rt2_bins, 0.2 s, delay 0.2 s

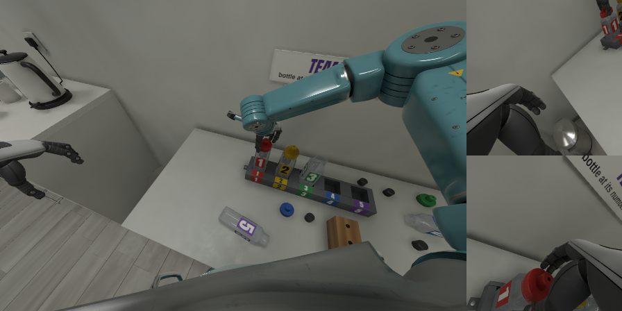R 496 -202 191, 0 0 -100, 53 -85 0, 63, tips 13 7 124, 22 85 125, 5 85 125. L 397 373 292, 0 0 -100, -90 43 0, 85, tips 15 3 124, 21 -97 125, 4 -97 125. Base. Camera 127 -13 622, 61 -11 -78, -18 -98 0

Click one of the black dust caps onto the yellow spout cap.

0 127 127 146 128 128 148 89 128 128 128 128 128 128 128 128 128 128 128 128 128 128 128 31 128 128 128 128 128 128 128 128 128 128 128 128
